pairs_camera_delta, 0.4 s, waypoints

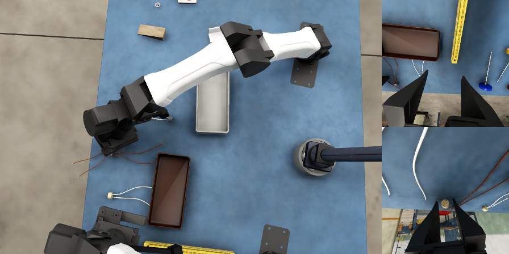R -194 31 910, -46 45 76, 56 81 -14, 33. L -118 264 768, 0 16 99, -23 96 -16, 75. Camera 915, 0 -18 -98

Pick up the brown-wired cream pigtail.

R: position x=-5 y=+3 z=-1 rotation rx=-0.7 ry=-1.2 rz=+0.6 | L: position x=+0 y=+0 z=+0
